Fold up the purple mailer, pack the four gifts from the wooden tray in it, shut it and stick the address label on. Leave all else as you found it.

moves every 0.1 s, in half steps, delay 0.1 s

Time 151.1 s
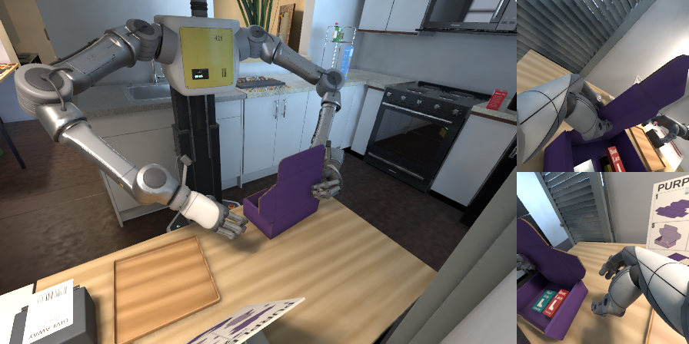C532 R487615373554563556570503429057t513514634i525587635m506588635r489589632e373545397 L551617411416517448448500585004t515471634i525452634m505451634r489448632e581554524

R534508462542500451500 Lt503470489
R556506465533510460500 Lt503470489
R585502473523524472500 Lt503470489i495513493
R598502497512524484500 Lt503470489
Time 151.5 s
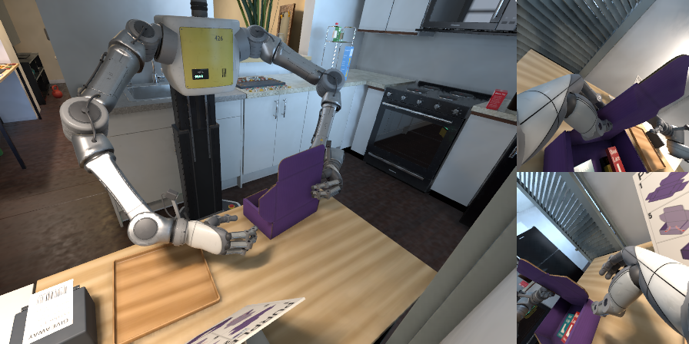C532 R495615365568526568571500429058t513514634i525588635m506588635r489589632e388563402 L552617411416517449448500585004t515471634i525452634m505451634r489448632e581554524

R595502529505514493500 Lt503470489
R555502548 Lt503470490i496514493
R500500552 Lt503470490
R465500553 Lt503470490
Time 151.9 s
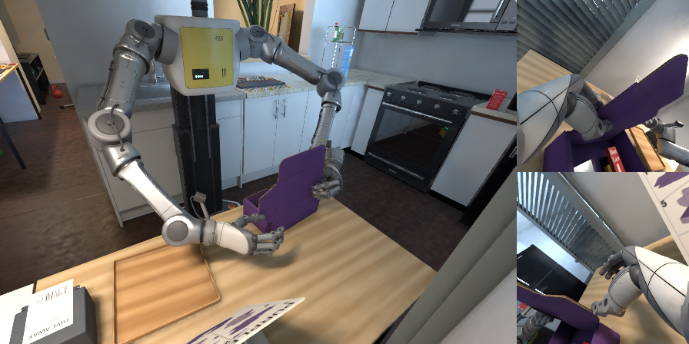C532 R512616368576517562563499423057t513514634i525588635m506588635r489589632e397571406 L552617411416517449448500585004t515470634i524451634m505450634r489448632e581554524

R461498559 Lt503470490
R478498561t499496501 Lt503470489
R496494561t499495501 Lt503470489r500505497
R516480555t499494501 Lt503470489
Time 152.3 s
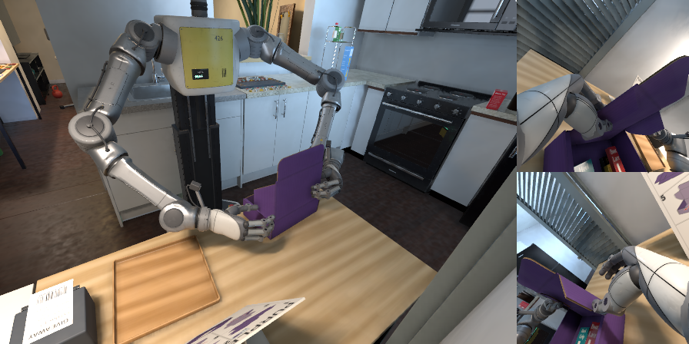C532 R505615379577518561562499422054t513518634i525588635m506588635r489589632e383573409 L551617411416517449448500585004t515471634i524452634m505450634r489448632e581554524

R528462544 Lt503470489
R537450530t499496500 Lt503470490
R539450522 Lt503470490
R533462514t500500499 Lt503470490
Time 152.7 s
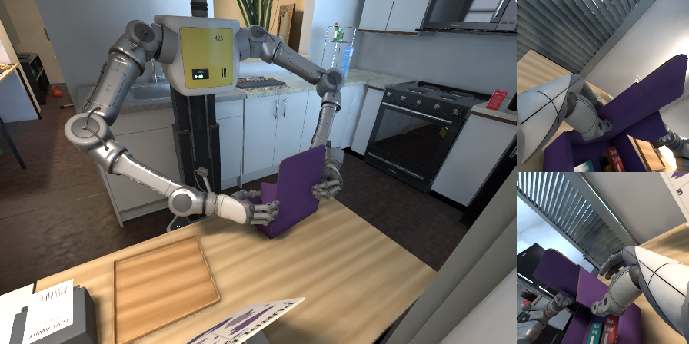C532 R510609388577518562563499422060t512512635i525588635m506588635r489589632e380575410 L552617411416517449448501585004t515470634i524451634m505450634r488449631e581554524

Lt503470489r501503499
Rt500503500 Lt503470489
Lt503471489
Rt500501500i500499500m500499500r500499500 Lt503471489
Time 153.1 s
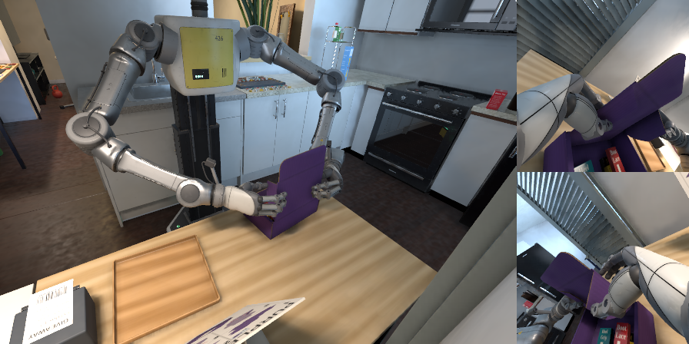C532 R514605390577518562563499422061t512510634i525588635m506588635r489589632e382574409 L552617411416517448448500585004t515470634i524451634m505450634r489450631e581554524

R506496503i500496500m500496500r500496500 Lt503471489
R516490505i500495500m500495500r500495500 Lt503471489
R523486508i500495500m500495500r500495500 Lt503471489
R523486508501502502500i500495500m500495500r500495500 Lt503471489
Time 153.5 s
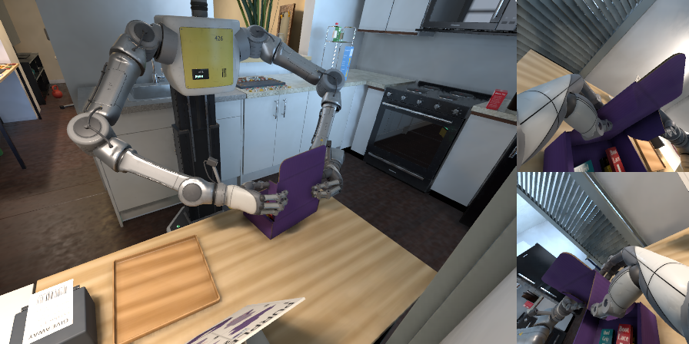C532 R516603390577517562563499422058t512510634i525584635m506584635r489585632e383574409 L552617411416517448448500585004t515470634i524451634m505450634r489450631e581554524

R521490505i500495500m500495500r500495500 Lt503471490
R521494500i500495500m500495500r500494500 Lt503471490
R520498499i500495500m500495500r500494500 Lt503471489
R519498497i500495500m500495500r500494500 Lt503471489
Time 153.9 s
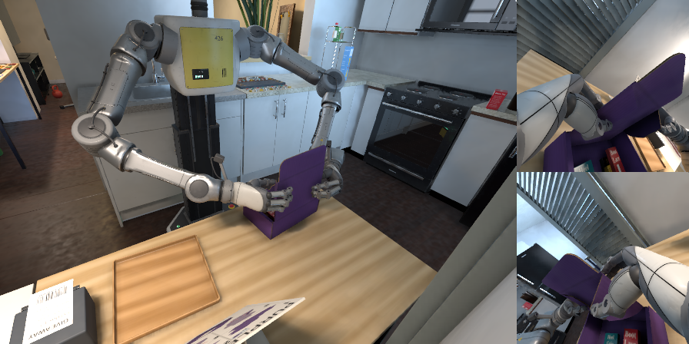C532 R520602391577518561562500422052t512509634i525577635m506577635r489578632e386575409 L552617411416517448448500585004t515470634i524451634m505450634r489450631e581554524

R518498495i500495500m500495500r500494500 Lt503471489
R516500496i500495500m500495500r500494500 Lt503471490
R512500498i500495500m500495500r500494500 Lt503471490
R509500500i500495500m500495500r500494500 Lt503471489
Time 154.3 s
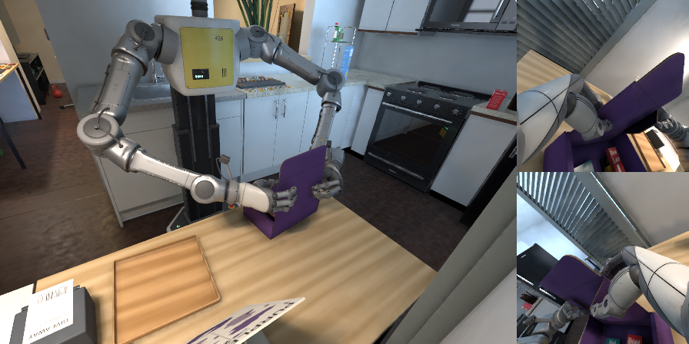C532 R524602390577518561562500422046t512509634i525571635m506571635r489570632e389574409 L552617411416517448448500585004t515470634i524451634m505450634r489450631e581554524

Ri500495500m500495500r500494500 Lt503471489
R503500501i500495500m500495500r500494500 Lt503471489
Ri500495500m500495500r500494500 Lt503471490
R501498502i500495500m500495500r500494500 Lt503471490
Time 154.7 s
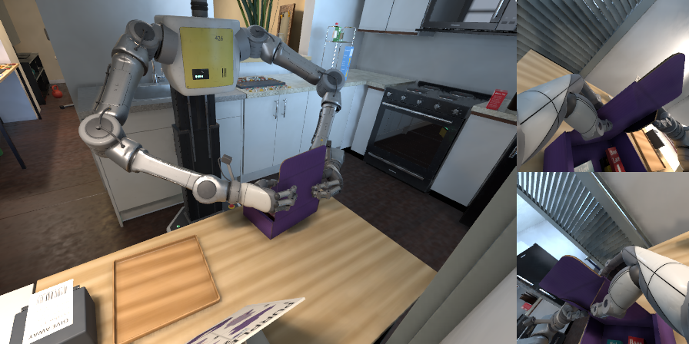C532 R525602390577518561562500422039t512510634i525565635m506565635r489563632e391574408 L552617411416517448448500585004t515470633i524451634m505450634r489450631e581554524

Ri500495500m500495500r500494499 Lt503471489
R499500503i500495500m500495500 Lt503471489
R497500504i500494500m500495500 Lt503471489
Rt501509500i500499499m500500499r500498500 Lt503471490
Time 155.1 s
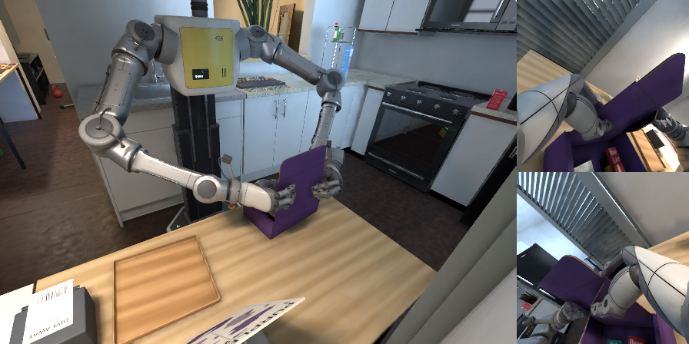C532 R525602391577518561562500422032t512510634i525559636m506559636r489556631e391575409 L552617411416517448448500585004t515470634i524451634m505450634r489450631e581554524

R496498502t501514499i499498498m500500498 Lt503471490
Rt501513499m500500499 Lt503471489
R498500501t501512499i499496499m500497500r500496500 Lt503471489
Rt501510499i500496500m500496500r500499499 Lt503471489
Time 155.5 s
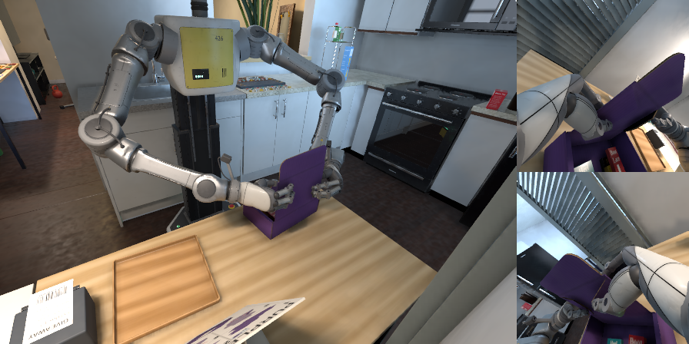C532 R525602391577518561562500422021t514520633i524556634m506558634r489555631e390575409 L552617411416517448448500585004t515470634i524451634m505450634r489450631e581554524

Rt501510499i500495499m500496499r500498499 Lt503471489
Rt501511499i499494499m500496499r500498499 Lt503471490
Rt500511499i499494499m500495500r500498499 Lt503471490
Rt500511498i499493498m500495499r500498499 Lt503471490
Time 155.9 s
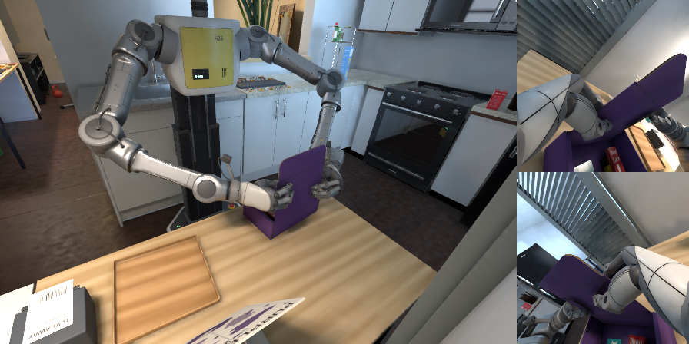C532 R525602391577518561562500422008t515528633i524551634m506553634r489554631e390575409 L552617411416517448448500585004t515470634i524451634m505450634r489450631e581554524

Rt500511498i498492497m499494499r500497499 Lt503470490
Rt500513497i498492497m499494498r500498499 Lt503470490
Rt500515497 Lt503470489
Rt501517495r500498499 Lt503470489
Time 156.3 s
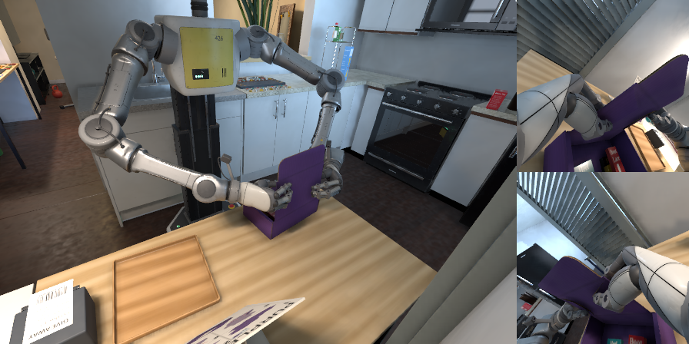C532 R524602391577518561562500422005t515529634i524549634m506550635r489552630e390575409 L552617411416517449448501585004t515471634i524451634m505450634r489449631e581554524

Rt501519495i498493497m500495497r500499500 L495512503t502480495i498509496m500505498r500502499
Rt501520495i498492497m500494497 L495506503t500495499i500502499m500501499r500501500
R500502500t501521494i497492496r500498499 L493502504t500501500i499500500m500499500r500499500
Rt501522494i497491496 L491500505i499499500
R499502503t501523493i497490495m499493496 L487500509t500501500i500499500m500499500r500499500
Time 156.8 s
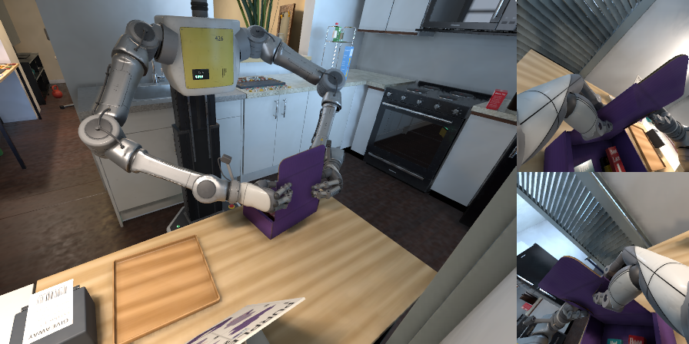C532 R525602391577518561562500422004t515529634i524549634m507550635r488552630e390575409 L551617411416518449448500585007t515473634i524451634m505449634r489449631e581553525

Rt501524493i497488495 L488500511i500498500m500499500r500498500
Rt501525492m499492495 L489500513t500503500i500494501m500496500r500496500
Rt501526491 L493500513t499504500i501485501m500489501r500489501
Rt501528491m500492495 L499500519t499505499i502475498m500482501r500485500
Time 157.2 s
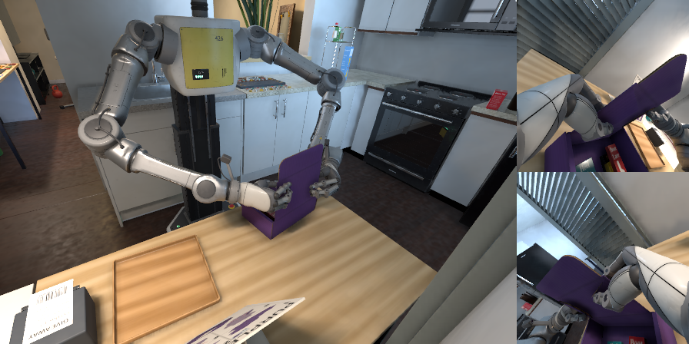C532 R524602391577517561562500422004t515529634i526548633m506550635r488552630e390575409 L550617413416518449448500585013t514476634i523448635m505446634r489445631e582553527

Rt501529490i495488494m500491495 L511500526t499507499i501472498m500487500r500482501
Rt501529490 L528500535t499509499m501484500r500484500
Rt501530489i495486493 L545498546t498511500i500490502m501486501
Rt501530489m498491494 L557498556t498510500i500494502m501485501r500490499e512476523
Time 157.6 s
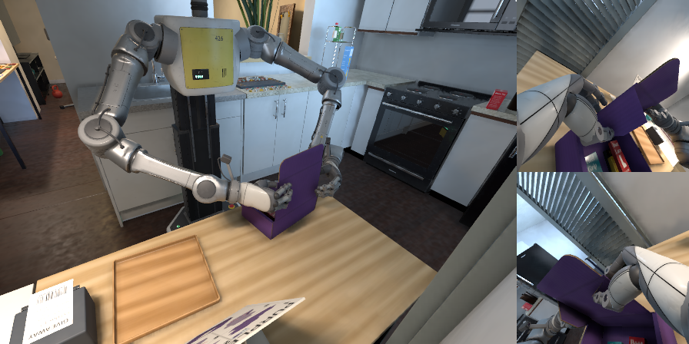C532 R525602391577517561562500422004t515530634i523549634m507550635r488552630e390575409 L554617419416518449448500585047t513485633i525419634m506426635r489424632e583552530

Rt501530489m498490494 L570498563t499504500i500496501r500490499e512476523
Rt501530489 L571486562504500495500t500499500m500495500e517460532
Rt501530489 L560444557518500479500t501497501e532410551
Rt501529489 L543402538533500464500t501496501
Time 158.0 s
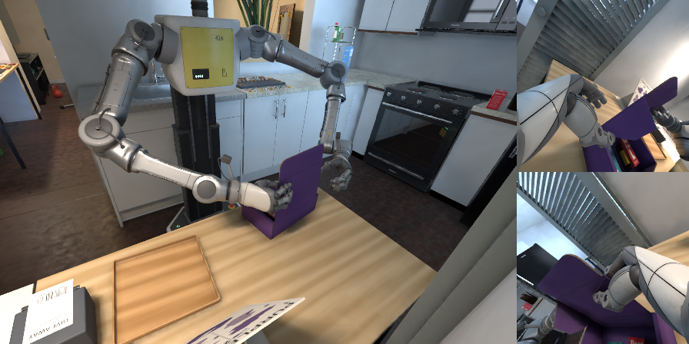C532 R525602391577517561562500422004t515530634i524549634m506550635r488552630e390575409 L568616431417521449447499585061t512491633i525414635m507414635r489414631e586546537

Rt500529489 L531384506542500455500
Rt500529489 L522390473543500452500t501497500
Rt500529489r501498500 L519396438543502452500t500497500
Rt500529489m499489493 L506406418544502454500e494414426
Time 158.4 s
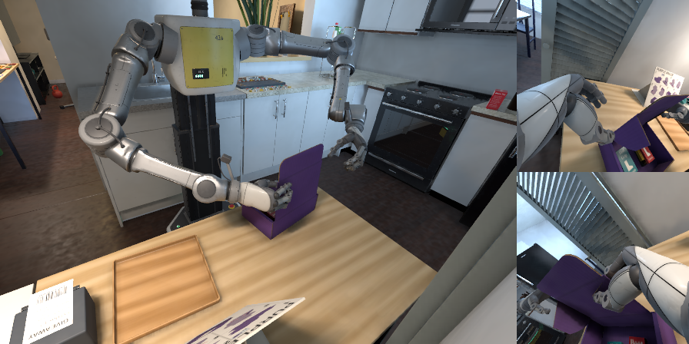C532 R525602391577518561562500422004t515530633i524549634m506550635r488552630e390575409 L575596431429558459445492583057t512487634i525414635m506414635r489413631e592522548

Rt500529489 L482418407543502452500t500498500e487426398
Rt500529490 L454436409543500452500e476442379
Rt500529490 L425452411542500451500e462448357
Rt499529490 L401470412542500451500e443452338
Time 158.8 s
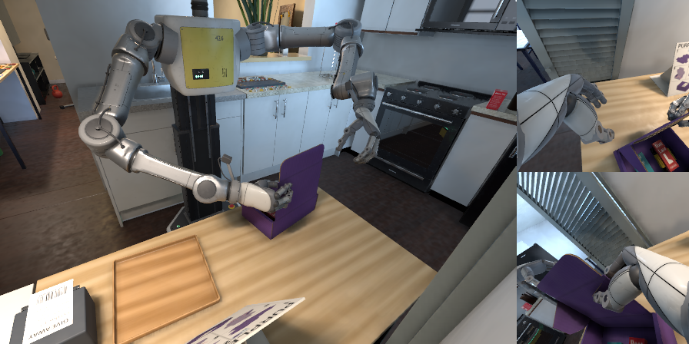C532 R525602391577518561562500422004t515530633i524549634m506550635r489552631e390575409 L572582414452586481442485580055t513485634i525414635m506414635r489413631e590507531

Rt499530490 L387484415537500455500e424460328
Rt499530490 L382490418534502462500e407464334
Rt499530490 L379498422528504467500e398482346
Rt499530489 L383502438520506474500e400492372
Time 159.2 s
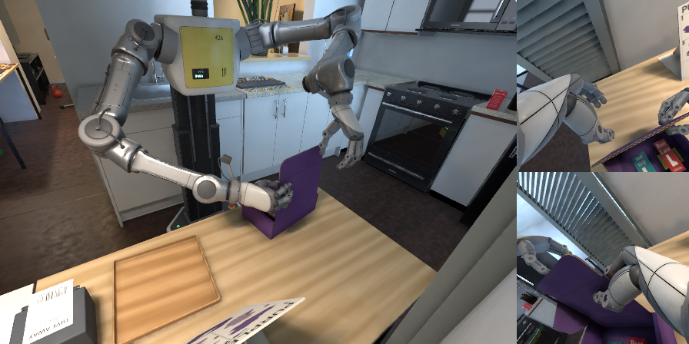C532 R525602391577517561562500422004t515530634i524549634m506550635r489552631e390575409 L552580398479598505437482576055t513485634i525414635m506414635r489413631e576498500

Rt499530489 L402504478511504483500e432492423
Rt499530489i496486493 L424506520505502493500
Rt499530489 L445518545
Rt499530489 L457534550503502501500
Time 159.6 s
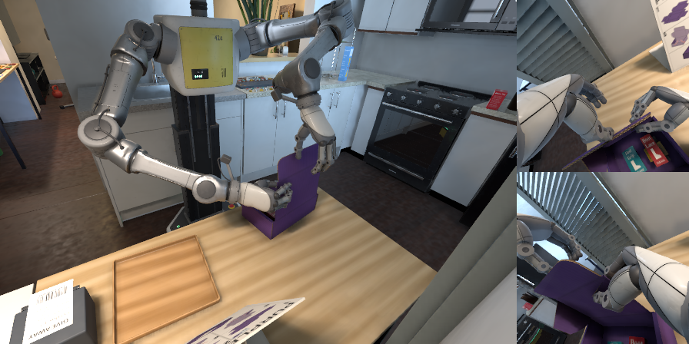C532 R524602391577517562563500422004t515529634i524548634m506550635r489552631e390575409 L534581395489599513437483576051t513481634i525414635m506414635r489413631e563495484

Rt499531489i496488494 L467556540507502505500t499506500
Rt499532489i497490495r500495498 L477572528513502511500t499508500e494538485
Rt499532489i497491496 L489582513520500516500t498509500e489548479
Rt499532489 L501576502520500516500t499508500e489554479
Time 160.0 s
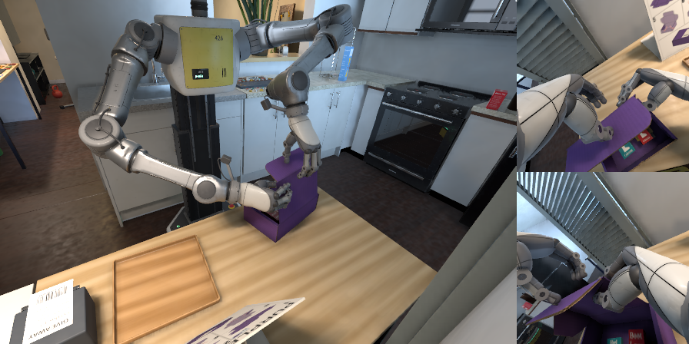C532 R524603392577518562563499422004t515528634i523547633m506550635r489555632e390575409 L528591402485597519439476575051t513481633i525414635m506414635r489413631e563499483

Rt499532489i498490495 L503550501513500511500t499507501e492540486
Rt499532489 Lt499504501
Rt498532489i498491496 Lt500502501
Rt498532489 Lt500499500
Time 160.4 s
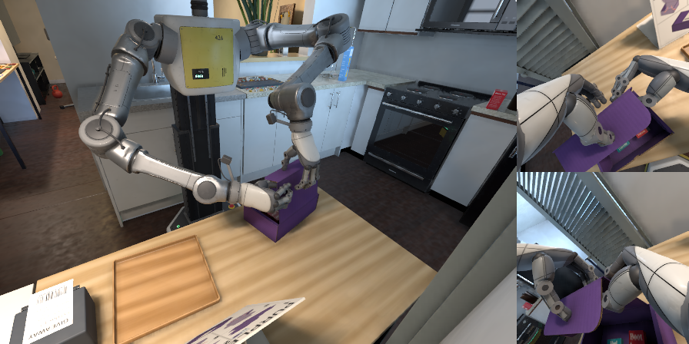C532 R525602391577518561563499422004t515528634i523547633m506550635r489554632e390575409 L528599402478594527440465572060t512489634i525414635m506414635r489413631e562505481

Rt498532489 Lt500498500
Rt498531489i500489495r500494497 Lt500497500
Rt498521494i501492496m499492495r500496498 L499498503496498497500t501496500
Rt499505499i500498499m500498499r500499500 L497482506491492491500
R496500502t500499500i499501500m501500500r500501500 L496464509484484486500t501495500
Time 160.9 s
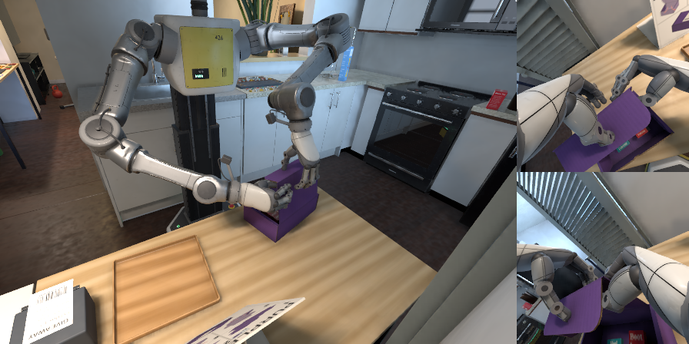C532 R525602391577518561562499422005t515528634i522547633m506550635r489554632e390575409 L528599402479594526440466572059t512488634i525414635m506414635r489413631e562505481

R494500506m501501500 L494456510482480483500t501495500
R491498509t500501500i499504502m500502500r500502500 L494460510483482484500t501494500
R491498509t500501500i499507503 L497476506
R491498509t500500499i499508502m500505500r500505500
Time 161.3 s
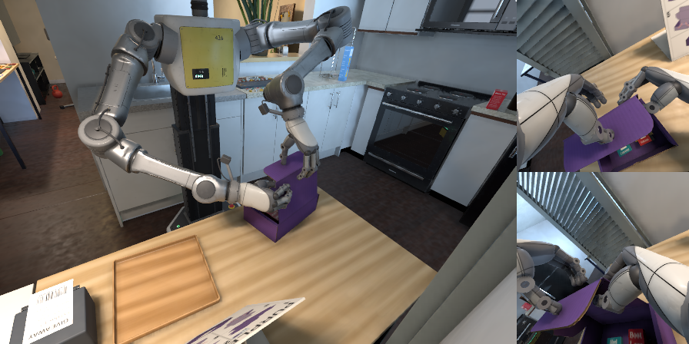C532 R524602391577518561562500422008t514525634i521547633m506552635r489555632e389575410 L528591403487598513429481567055t513484634i525414635m506414635r489413631e563500482

R489498506t500498500i500517500m500509501r500508500
R484498500t499495499i501518500m500518499r500516498
R474498489t499493500i502518501m500518500r500515498
R463498477t498490499i503514501m500511499r499512499 Lt500501500
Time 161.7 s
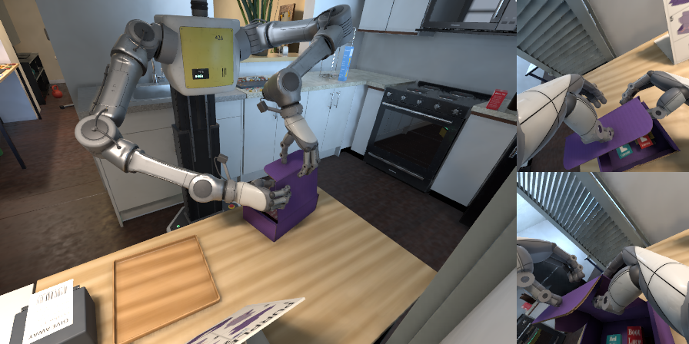C532 R521602392577518561562500422025t514522634i520563634m506564636r489565632e387576410 L528590403487598512428483567052t513482634i525414635m506414635r489413631e563499482

R452498460t498488500i503513501m500512500r499511500 Lt500502500
R444498446t498490500i503511500m500511500r500510500
R436498435t499497500i502508500e480464479 Lt499503500
R446502433495496503500t500502500e496458475 L499498503
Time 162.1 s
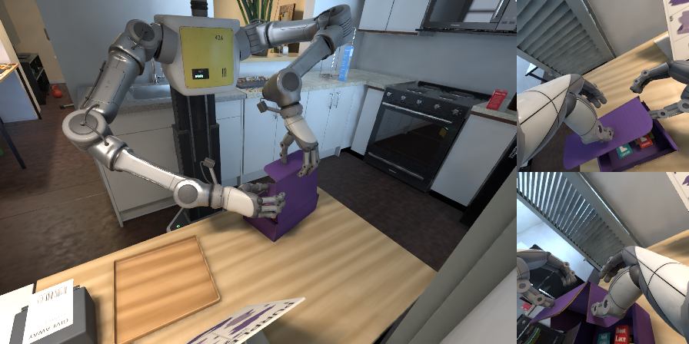C532 R512603384577518561562500422056t512509634i524581636m506581635r489582631e381570407 L528590403487598512428483567053t513482634i525414635m506414635r489413631e563499482

R489512449481486515500t501504500 Lt499503501e495498496
R533518464466476525500t501504501
R556526473460470531500t501503501
R558530476459470533500t500503500 Lt500501500
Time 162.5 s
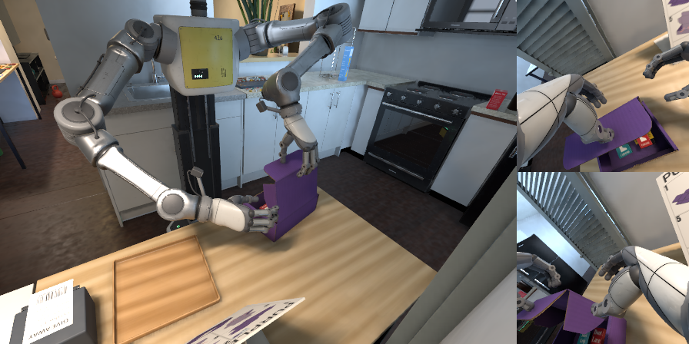C532 R508606373570531565569496428057t512511634i525585635m506585636r489585631e387559400 L527590403487599512428483567055t513485635i525414635m506414635r489413631e562498482

R554530482457472534500t501503500
R551532489457472534500t501503500 L492502511496500497500t500500499
R548538497456470532500t500503500 L474512528490500490500t500499499
R549540503456470532500 L457524543483500482500
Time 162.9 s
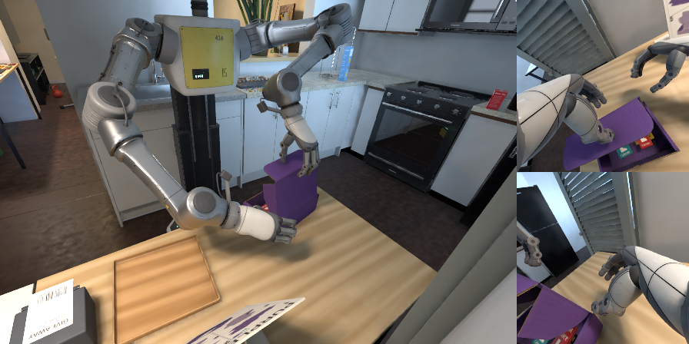C532 R519615368545563563583496445054t513515634i525585635m506585636r489585631e410549396 L527590403488599511428483567056t513486634i525414635m506414635r489413631e562498482

R549544508456472532500 L449534550481500476500
R551546516461476530500 L448540548476500472500e470540466
R557554540474484519500 L450548547471500468500e459552456
R560554561487492509500 L455550542469500467500e450564452
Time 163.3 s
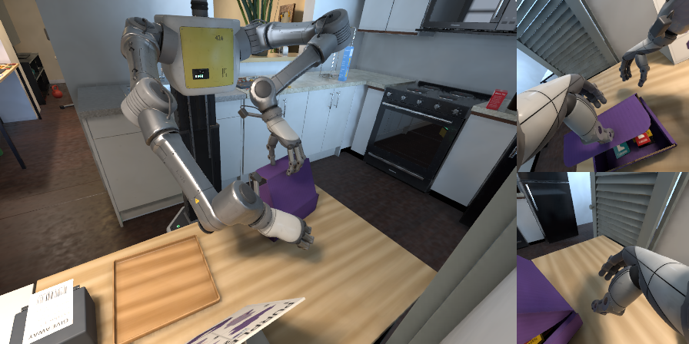C532 R528625368518586548593501463052t513517634i525585635m506585636r489585631e433548402 L519596411503600498426504568054t513484634i525414635m506414635r489413631e560503479

R547540563 L460554535470500469500e446576454
R530518548 L468550529474500473500e447574460
R510504527 L482532517484500483500t500500501
R500500513
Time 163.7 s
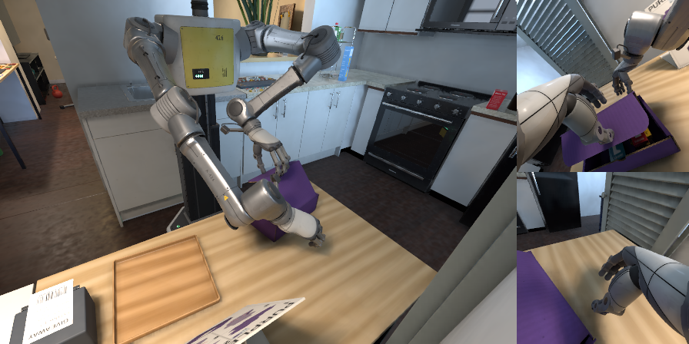C532 R538634378512589544594504467052t513517634i525585635m506585636r489585631e444553410 L513606417524595478430532564055t513485634i525414635m506414635r489413631e550516470

hold
hold
hold
Lt500498500
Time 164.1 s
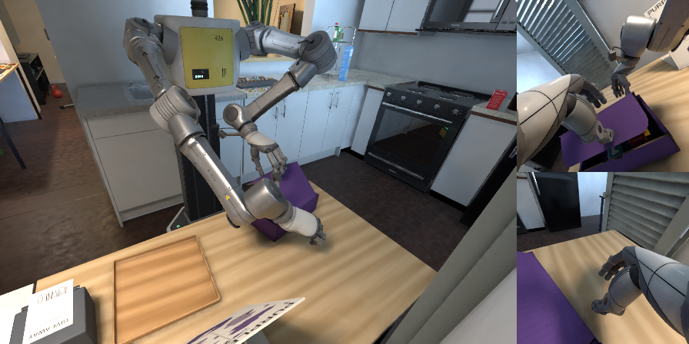C532 R538634379512589544594503467052t513517634i525585635m506585636r489585631e443553410 L512607417526593476431536563056t513486634i525414635m506414635r489413631e548518469

hold
R495496507
R494494510 Lt500498499
hold
hold
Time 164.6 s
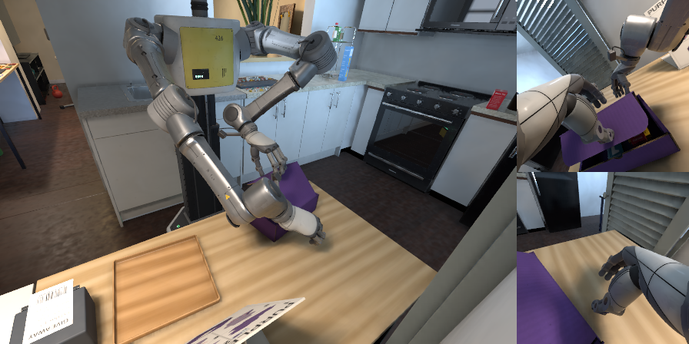C532 R538634380513589544594503466052t513517634i525585635m506585636r489585631e442552409 L512607418526593476431536563055t513485634i525414635m506414635r489413631e548518469

R498498505 Lt500498500
hold
R493500508500504500500
R480500513498512501500
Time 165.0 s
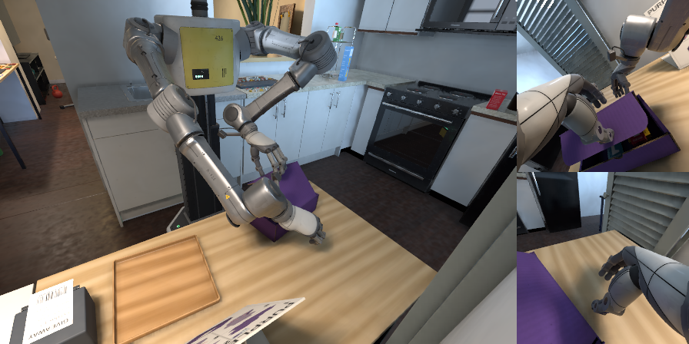C532 R538634380513589544594503466052t513517634i525585635m506585636r489585631e442552409 L512607418526593476431536563055t513484634i525414635m506414635r489413631e548518469

R474500519500514500500 L496506505496504497500
R478496518 L489518508491510491500
R487498518500504500500 L489530508489512488500
R493498513 L496534502490510490500e494550501
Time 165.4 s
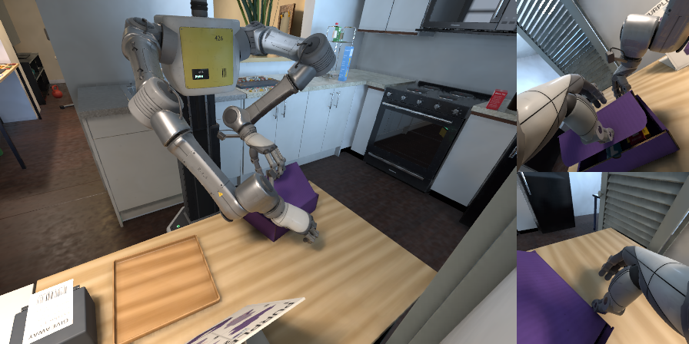C532 R534634383516589543591503460051t513518634i525585635m506585636r489585631e435547403 L511609418528592472435540565054t513484634i525414635m506414635r489413631e548520469

R498500508500500500500t500498500 L506532494491506491500e507560512
L510528490490502490500e512566518
Rt499496500 L510528493486500487500e505572518
Rt499496500 L501532502480500484500e493584517
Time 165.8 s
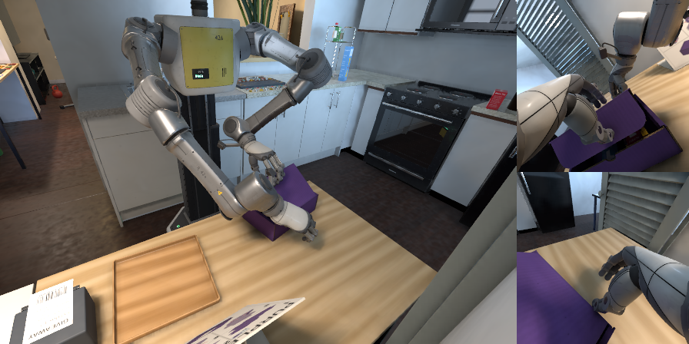C532 R534634383516589542591503459049t513519634i525585635m506585636r489585631e433546402 L512615416534587465440548564055t513485634i525414635m506414635r489413631e547531470

Rt499495500 L493532508478500480500e484588517
L492530511479500482500e483582518
Rt499494500 L495524507484502486500e486564516
L497512504489502492500t500498501
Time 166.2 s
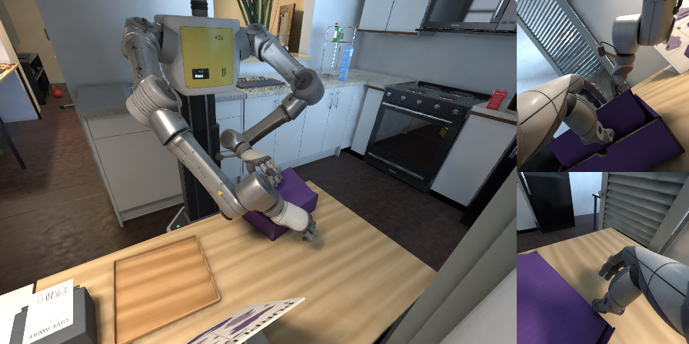C532 R534634383516589543591503459050t513519634i525585635m506585636r489585631e434546402 L511621417543578455447563557055t513485634i525414635m506414635r489413631e545547473

Rt499494500
L501500502
Rt499494500
hold
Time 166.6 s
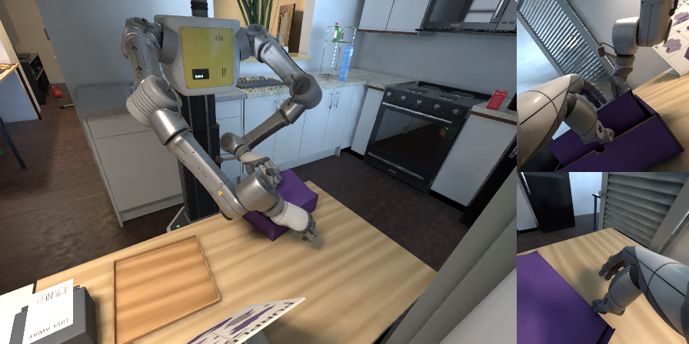C532 R534634383515589543591504459051t513518634i525585635m506585636r489585631e434546402 L511622418545576452449565555056t513485635i525414635m506414635r489413631e544551475

Rt499494500 Lt501497500
L498500501503498501500t501497499
L493500508508498507500e513514516
L485500515513498511500e521518523
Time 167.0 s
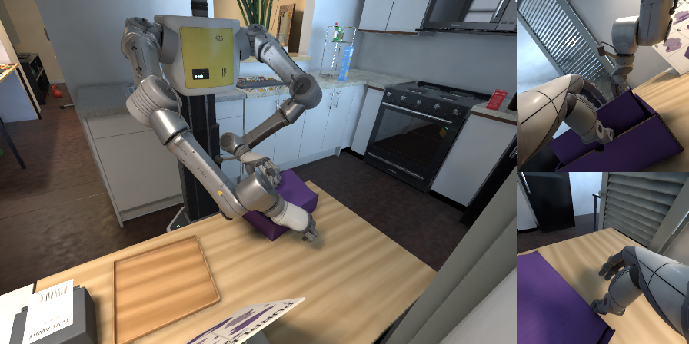C532 R534634383515589543591504459052t513516634i525585635m506585636r489585631e434546402 L511622418544577454448564556055t513484634i525414635m506414635r489413631e544551475

L483502518512500514500
L483510518510500510500
Rt500503500 L483524518t500501500
R489482488t501504500 L485534515501500502500t500502500i500503500
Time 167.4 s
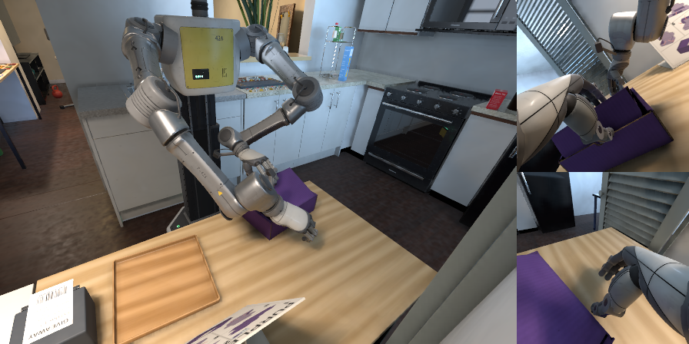C532 R534634384516589543591503459057t512512634i525585635m506585636r489585631e433546402 L508623421538583460443555560057t513483634i525410635m506410636r489412631e547554478

R468450458498500501500t501504500 L489544513500500500500m500507499
R440426443492506502500 L494540506497500499500i500507500m500508499r500503500
R413420465480516506500 L497526504e489512501
R396430501472522508500t500501500 L497518504i500503500m500504500
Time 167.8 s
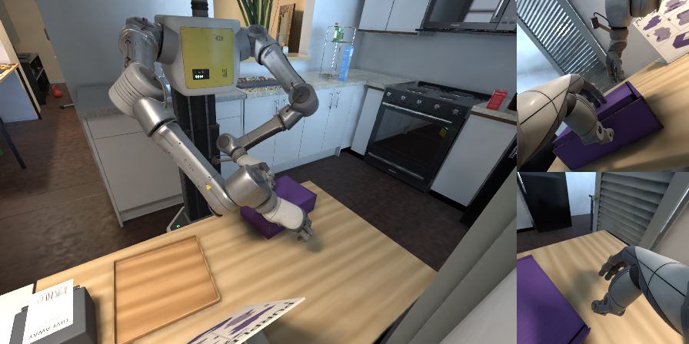C532 R526625375516591538590502456053t513516634i525585635m506585636r489585631e428538397 L506631423539583459443556560054t513484634i525414635m506414635r489413631e544560479

R393446532469526510500
R394470556469528510500 Li500499500
R398492577467528511500e482414500
R398510589467528511500e477472499 Li500498500
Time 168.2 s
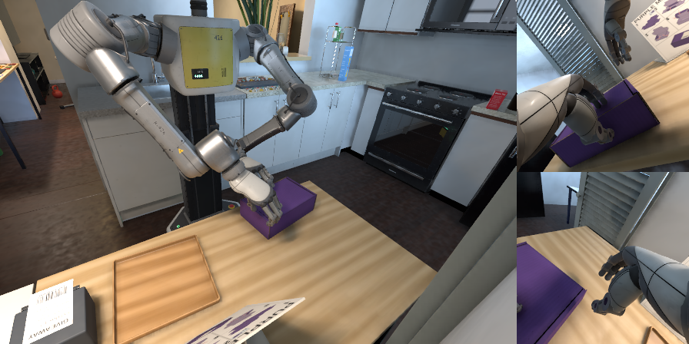C532 R505615381517598514580495440052t513517634i525585635m506585636r489585631e412511391 L506632423539582459443557560053t513484634i525416635m507415635r489414631e543561479

R396520594466528513500e465526494 Lm500501500
R410518582471524513500e464556492
R448512551 Lm500499500
R483506518494504506500
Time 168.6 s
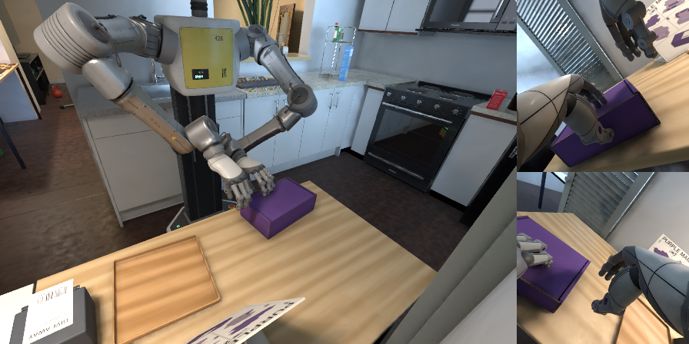C532 R486618397511599491568486428052t513517634i525585635m506585636r489585631e404512390 L506632423539583459443556560053t513484634i525414635m507416635r489414631e544561479

Lm500498500
hold
hold
hold
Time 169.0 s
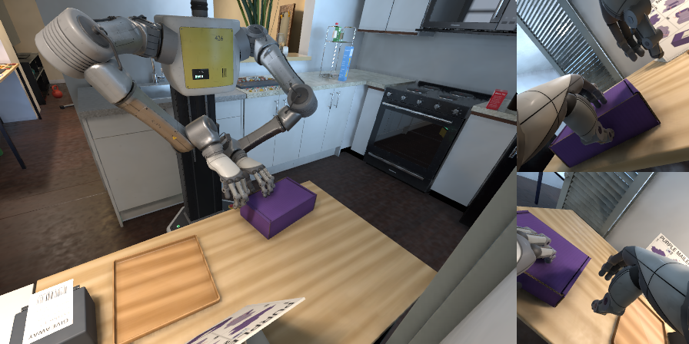C532 R485618397509599490568486428052t513517634i525585635m506585636r489585631e404514390 L506633423539583459443556560054t513484634i525414635m507414635r489414631e544561479

hold
hold
R505500502 L502498504
hold
